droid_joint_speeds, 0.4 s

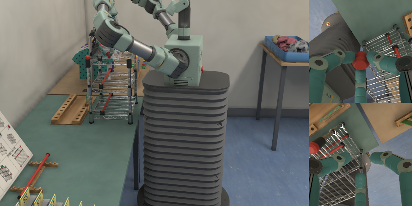R joints 136 41 -123 64 -109 133 -66, 520 -380 453, 0 0 -100, -82 -57 0, 36, tips 0 -26 147, 22 13 147, -23 13 147. L joints 125 39 -85 107 -100 134 32, 369 172 437, -7 -3 -100, 99 12 -7, 21, tips 0 19 146, 16 -9 145, -16 -9 145. Torso joints 277. Base. Camera -153 1899 850, 16 -92 -35, -99 -17 0

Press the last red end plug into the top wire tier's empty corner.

[0.00, 0.00, 0.00, 0.00, 0.00, 0.00, 0.00, 0.75, 0.000, 0.000, 0.000, 0.000, 0.000, 0.000, 0.000, 0.000, 0.000, -0.13, -0.56, 0.33, 0.04, 0.18, -0.22, 0.81, 0.95, 0.000, 0.000, 0.000, 0.000, 0.000, 0.000, 0.000, 0.000, 0.000, 0.000, 0.000, 0.000, 0.000]
